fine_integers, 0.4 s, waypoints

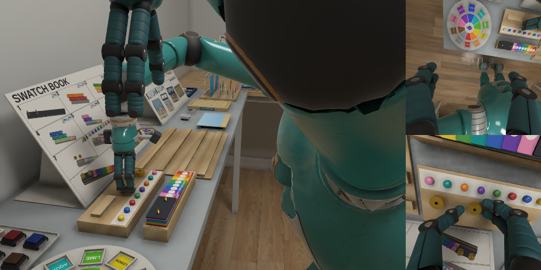R 511 -38 46, 0 0 -100, -14 99 0, 32, tips 0 -25 146, 12 24 147, -12 24 147. L 375 250 346, 0 0 -100, 0 -100 0, 126, tips 0 75 145, 12 -74 147, -12 -74 147. Base. Camera 266 624 431, 9 -93 -36, -99 -10 0
51096,-3783,4563,2181,-31313,-48,3195,0,-2531,14575,1151,2383,14657,-1151,2365,14662,37524,24997,34576,31398,0,46,12610,0,7513,14545,1152,-7407,14654,-1151,-7408,14654,0,0,0

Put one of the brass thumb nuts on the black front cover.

51098,-3800,4574,2181,-31312,-47,1706,0,-1672,14577,1151,1621,14659,-1151,1607,14666,37528,24994,34572,31412,1,20,12610,0,7515,14544,1151,-7407,14654,-1151,-7407,14654,-9,-20,4
